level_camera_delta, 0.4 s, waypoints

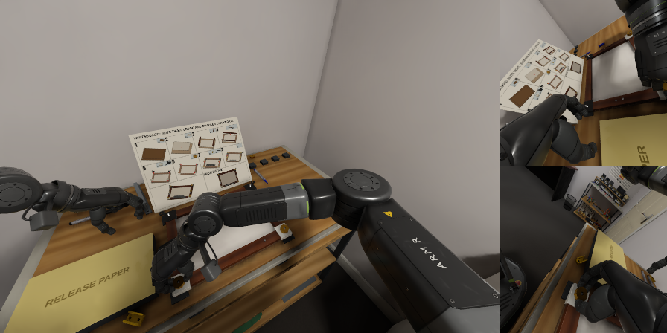R -177 480 171, 0 100 0, -92 0 -39, 19, tips 14 31 124, 24 65 125, 6 64 125, -10 41 59, -21 40 53. L -347 398 287, 0 100 0, -61 0 -79, 51, tips 15 -13 124, 24 -80 126, 6 -80 126, -10 -40 66, -21 -39 60. Base. Head 0 30. Camera 533, 0 59 81, 100 0 0

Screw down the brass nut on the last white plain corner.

R500500498500571500485t503514496i499493498m500492497r500501498l500501498 L499500500t500500500i500501500m500501500r500500500l500500500 B500500500 E499500
